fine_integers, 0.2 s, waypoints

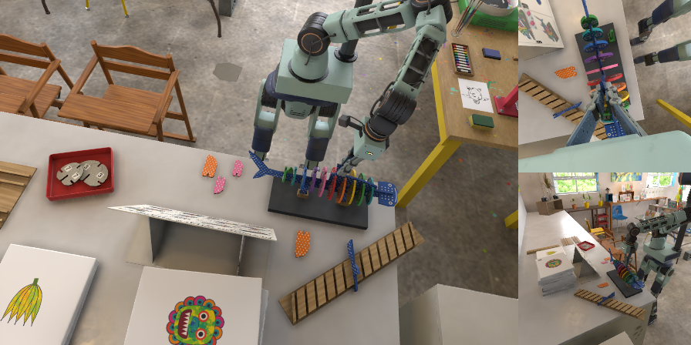R 470 136 212, 0 -17 -99, -100 1 0, 5. Base. Camera 1120 -94 1100, -55 -1 -83, -15 98 9
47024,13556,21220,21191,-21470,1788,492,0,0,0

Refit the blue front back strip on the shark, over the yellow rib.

47039,13564,21203,21194,-21473,1781,1,9,56,-3
